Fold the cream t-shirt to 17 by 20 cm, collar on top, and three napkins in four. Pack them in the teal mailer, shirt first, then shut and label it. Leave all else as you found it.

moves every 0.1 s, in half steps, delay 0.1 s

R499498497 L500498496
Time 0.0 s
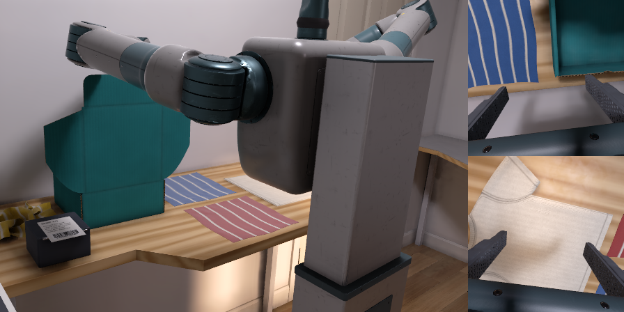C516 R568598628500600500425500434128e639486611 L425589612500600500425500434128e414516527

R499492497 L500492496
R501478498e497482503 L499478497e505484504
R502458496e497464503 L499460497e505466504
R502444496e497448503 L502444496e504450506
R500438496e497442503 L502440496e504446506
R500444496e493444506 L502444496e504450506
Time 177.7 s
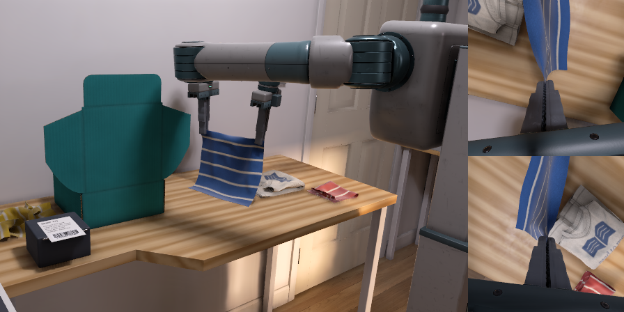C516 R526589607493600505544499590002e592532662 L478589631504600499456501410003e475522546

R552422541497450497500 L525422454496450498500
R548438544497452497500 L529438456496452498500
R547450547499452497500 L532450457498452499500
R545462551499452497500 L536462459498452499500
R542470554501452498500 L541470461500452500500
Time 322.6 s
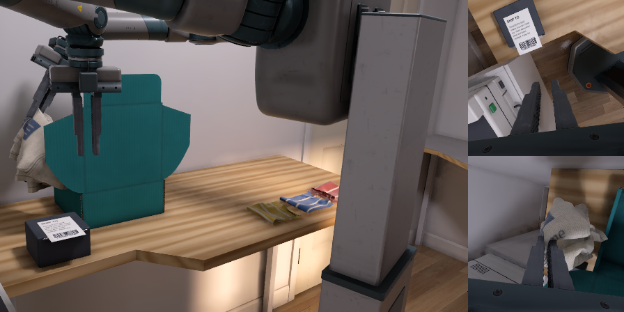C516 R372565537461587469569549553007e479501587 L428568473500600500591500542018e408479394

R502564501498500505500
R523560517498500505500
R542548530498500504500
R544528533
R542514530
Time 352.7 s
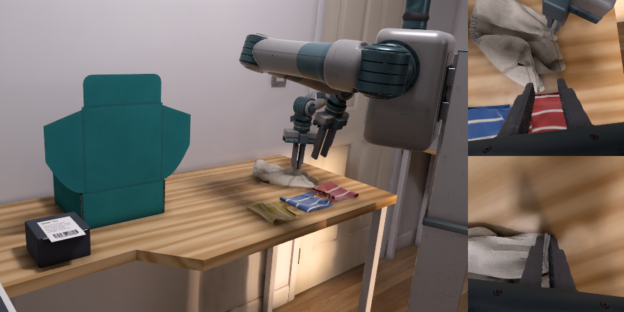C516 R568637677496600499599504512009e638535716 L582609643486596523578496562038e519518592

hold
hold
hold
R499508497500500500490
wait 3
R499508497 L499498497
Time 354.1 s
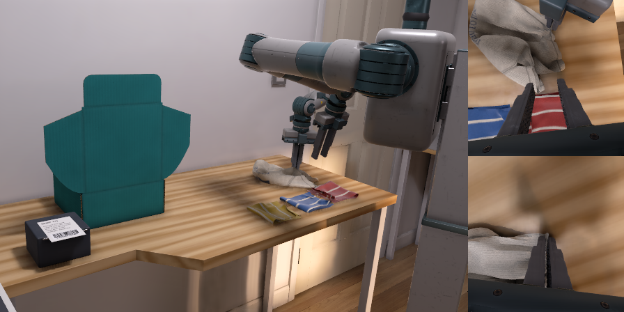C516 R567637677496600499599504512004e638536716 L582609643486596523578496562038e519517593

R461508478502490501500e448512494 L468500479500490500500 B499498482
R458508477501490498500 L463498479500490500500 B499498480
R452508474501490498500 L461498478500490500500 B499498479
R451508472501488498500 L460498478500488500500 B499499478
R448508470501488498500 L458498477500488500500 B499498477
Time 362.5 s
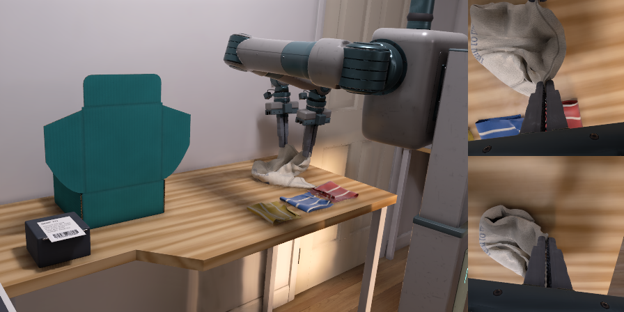C516 R553610679510598484588499548004e628525709 L572609649495599509582499557003e507517600

R444426473505490504500 L452428465
R441430471505494504500 L447430466
R438432468 L444434464
R434436466503498503500 L440438462
R433440464504498502500 L438440462
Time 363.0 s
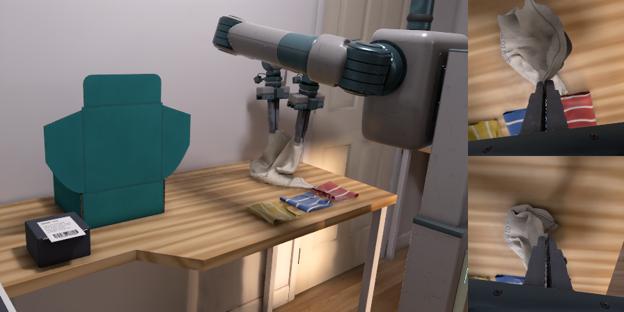C516 R542595674508599488585500553004e618517705 L562595643494599511584500554003e498505590

R433444464504498502500 L437444461499498502500
R442454468 L446454465
R455466473502498501500 L458466472
R472480483 L475480482
hold
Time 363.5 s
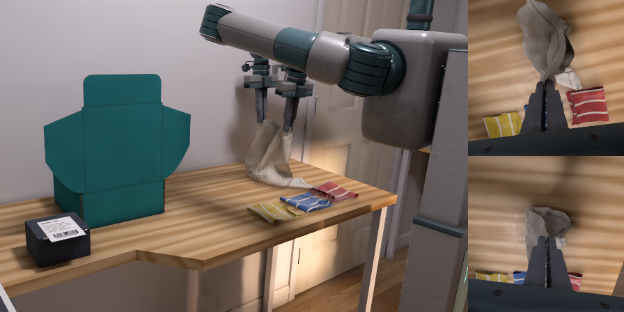C516 R529585668508599490584499554004e606511699 L550585636493599511584500554003e490499578

R497496497
hold
hold
hold
hold
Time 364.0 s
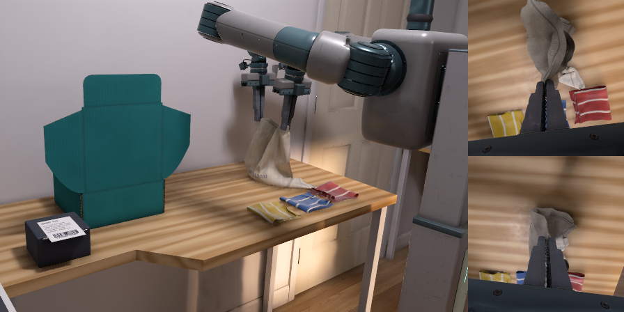C516 R527584667507599490584500554004e604511698 L548584636493599510584500554003e489498577

hold
hold
hold
hold
hold
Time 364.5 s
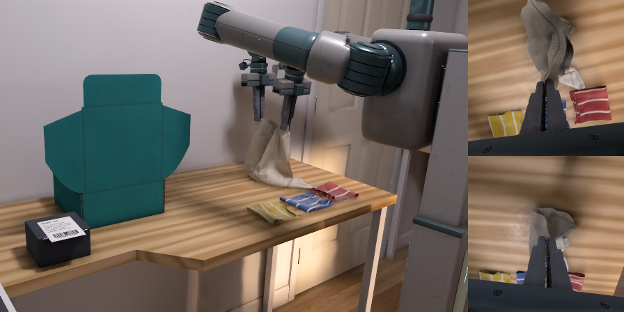C516 R527584667507599490584500554004e604511698 L548584635493599510584500554003e489498577

hold
hold
hold
hold
hold
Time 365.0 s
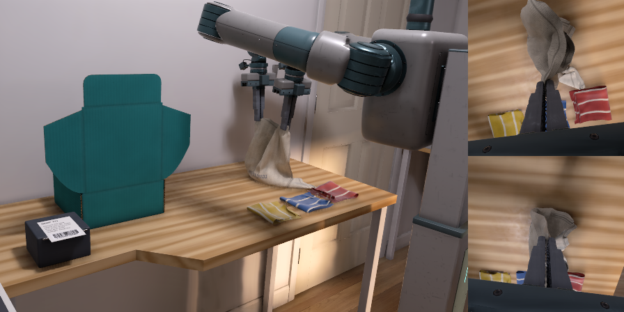C516 R527584667507599490584500554004e604511698 L548584635493599510584500554003e489498577

hold
hold
hold
hold
hold
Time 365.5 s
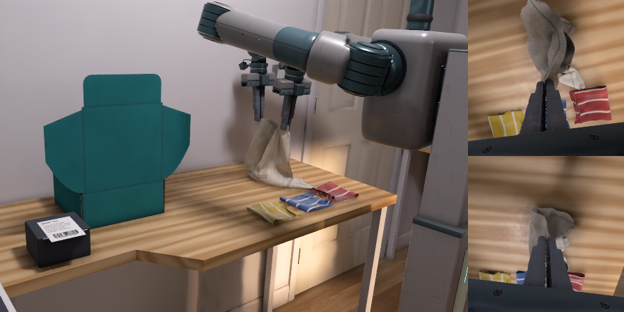C516 R527584667507599490584500554004e604511698 L548584635493599510584500554003e489498577

hold
R484498493502500505500 L488500488498500499500
R464500486503500508500 L471502476494500499500
R444506479504500511500 L454506462491500500500e477500463
R429512473505500513500 L440512453488500501500
R421516471505500513500 L435516449488500503500
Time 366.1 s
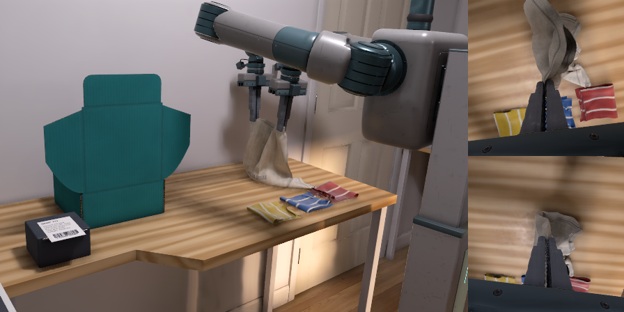C516 R522585665503600491584502554004e602511697 L543585632493600507584502554003e487498573

R420522469504500515500 L434522446487500505500
R422528469502500514500 L438528448488500508500
R426536469500500515500 L439536451491498509500
R432544470498500514500 L442544454493500510500
R437550470498500514500 L445552456493500510500
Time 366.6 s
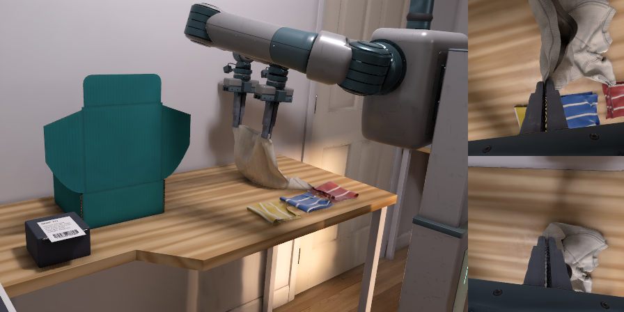C516 R505590660495600492584509554004e592515690 L530590622489599499583509554003e482500564

R442556472499500513500 L450556460493500510500
R446558474499500513500 L454558462494500508500e486530478
R457552479498500510500 L462550468495500506500
R469540482 L471540476498500505500
R483522490 L485524485
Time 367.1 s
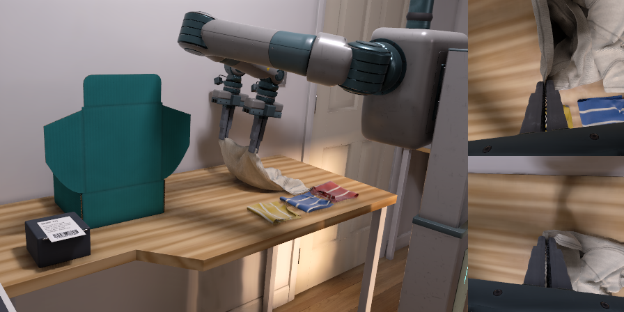C516 R494602654487599491583516554004e585523684 L520601614484599495583516554003e478506559

hold
R499500497
hold
hold
L502498501
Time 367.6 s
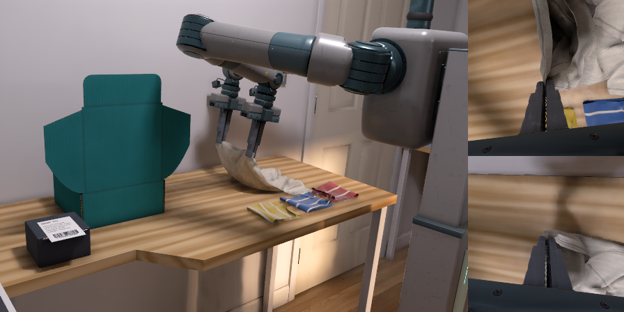C516 R492604653486599491583517554004e583525682 L519604613483598495583517554003e477507557

hold
R504498502
R505498502
hold
hold
hold
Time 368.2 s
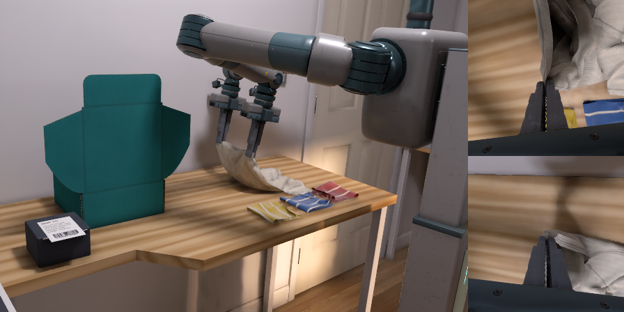C516 R492604654486599491583517554004e584525682 L518604613483598495583517554003e477507558

hold
R492510492501500503500 L493510490
R483522484 L483522484501500503500
R470536474500500504500 L472536474502500505500
R464546468 L464546468504502506500
R458552466500500504500 L459554464505502509500
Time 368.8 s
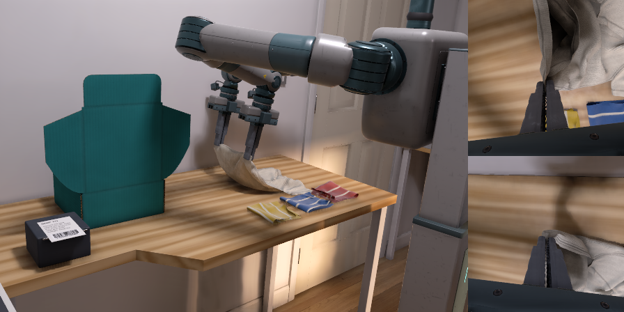C516 R490607652485598491583517554004e582527680 L516607611482598495582518554003e476509555

R458556466499500506500 L459556464505502509500
R461558465 L461558465505502509500e489534466
R462558468499500506500 L463558466505502509500
R464560468 L464560468505502509500
R465560471502502505500 L464560468504502506500
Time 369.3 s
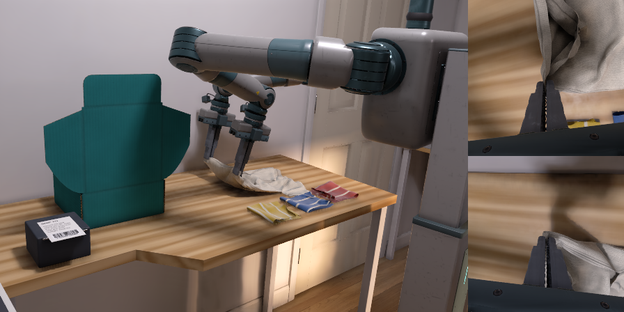C516 R481619645483598490582520554004e575535671 L507618604477597499582520553003e473516548

R466562469502502505500 L465562471506502507500
R468560473502502505500 L468562473
R475554478500500504500 L475554478504500506500e495536476
R484540486 L482542486e498526486
R492524492 L491524491e499514493
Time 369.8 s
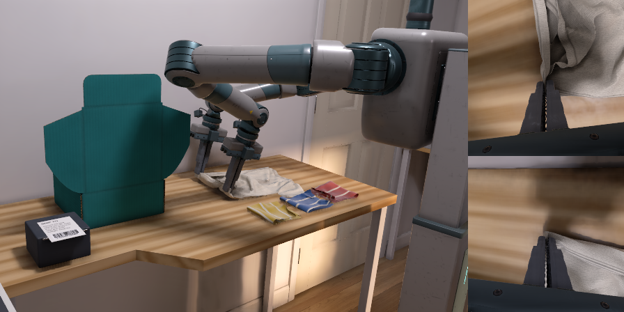C516 R474631639481598491582521553004e569544660 L500631599473596502582522553003e472525540

Le499504497
hold
hold
hold
hold
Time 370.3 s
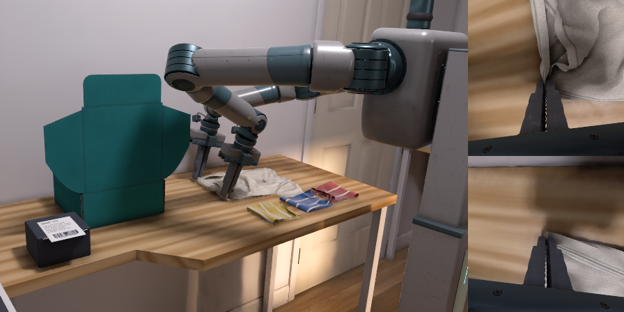C516 R473635639480597491582522553004e568546657 L499634598472596502581523554003e472526540

hold
L505498504
hold
hold
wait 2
R503500499500500500510 L502498501500500500510
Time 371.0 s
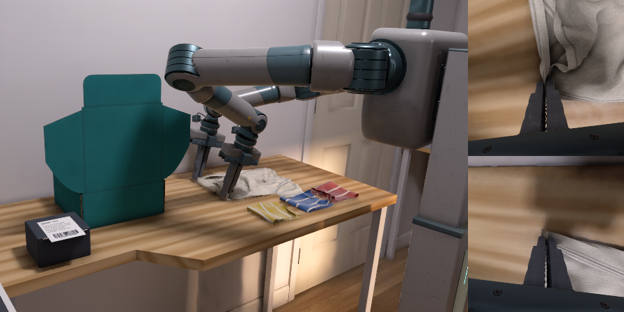C516 R473635639480597491582522553004e568546657 L499635598472596502581523554003e472526540

R501500498499500502514 L501500498500500500515
R492500492498500504500 L492500492497500503500
R484500486497500507500 L484500486491500505500
R476498480494500513500 L475500482488500508500
R472498479492500514500 L470498478487498510500
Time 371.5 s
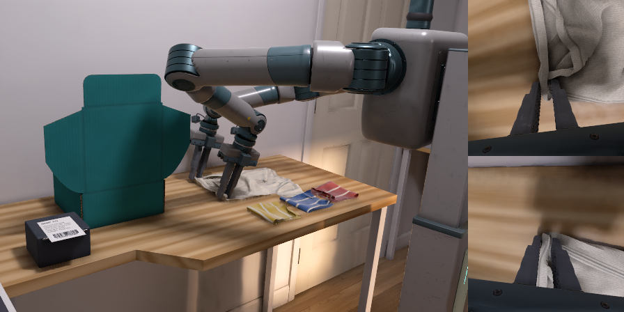C516 R471635637478597489581524553018e568547656 L497635597471596500581525553018e472526540

R470494478491500516500 L469496475488498512500
R471488476491500516500 L471488476489500515500e499506497
R480468482492500512500 L478470481e498504486
R491448490 L490448489e496488480
R511432505501498498500 L502436496499504497500
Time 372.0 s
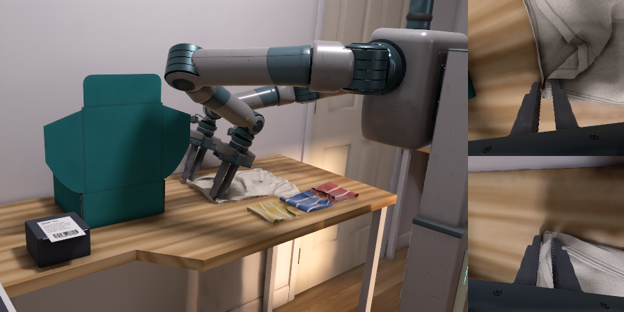C516 R465633633469594484579535551018e568549655 L491633593463593493579535551018e472526540

R529428518504498491505 L511434500500510491504
R552422530507494485500 L518434504500516485500
R569420542508494482500 L522432505501518483500
R584418548508494482500 L525430509502520481500
R593422552511492481505 L529430509502520481506
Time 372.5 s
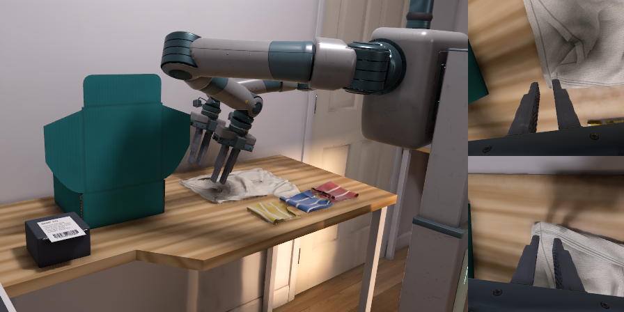C516 R472618638476596487579527554023e570539663 L493619593470595496585528544022e470519534

R599426553510488483500 L528432510502524481500e500456470
R603430555510480483500e544440563 L530436511501526483500e499454473
R605436554509474484500 L529442513500530485500
R610442553510470487505 L531444514499532487505
R612450552510468487500 L529450513499532487500
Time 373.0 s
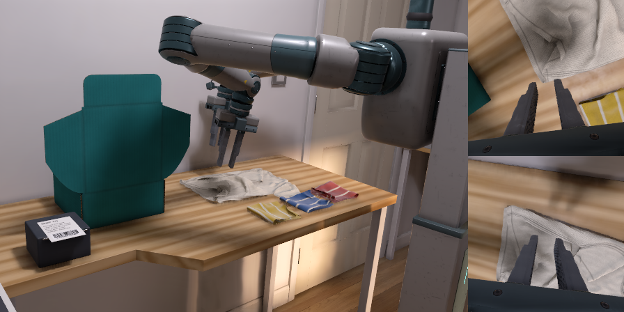C516 R491604648487599492575515565033e579526678 L499607595482598501594517528034e470510527

R614452553509468489505 L531454514499532488505
R615456551508468488500 L530456516500530489500
R616458550507470490500 L530458516500530489500
R619462549507472490500 L530460516500528491500
R614462549507474490500 L529460518500526491500
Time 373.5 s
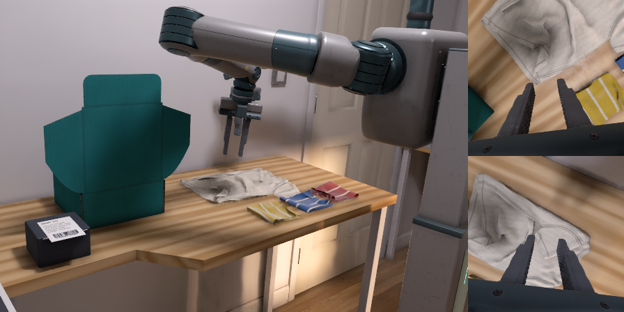C516 R513595659495600497560506580038e594517691 L504598598490599504599509507038e471504525

R599470542506478492500 L527468514501522494500
R578476532505482494500 L519476511501516494500
R548486519 L513484506500510496500
R525492509
hold
